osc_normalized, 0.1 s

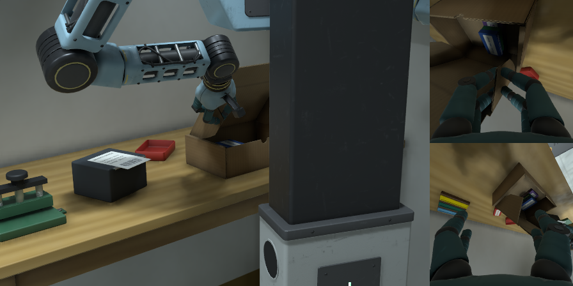R 512 -218 1013, 20 48 -86, -87 49 7, 110, tips 19 -63 131, 19 63 131, -19 63 131, -19 -63 131. L 415 35 944, 71 -15 -69, -19 90 -39, 0, tips 19 5 130, 19 -8 131, -19 -8 131, -19 6 130. Base. Camera -896 424 1274, 92 -27 -28, -29 -96 -2

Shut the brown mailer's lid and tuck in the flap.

[0.030, 0.019, 0.049, -0.094, -0.030, 0.136, -0.97, 0.000, 0.000, 0.000, 0.000, 0.000, 0.000, 0.000, 0.000, 0.000, 0.000, 0.000, 0.000, 0.000, 0.000, 0.000, 0.000, 0.000, 0.000, 1.00, 0.000, 0.000, 0.000, 0.000, 0.000, 0.000, 0.000, 0.000, 0.000, 0.000, 0.000, 0.000, 0.000, 0.000, 0.000]
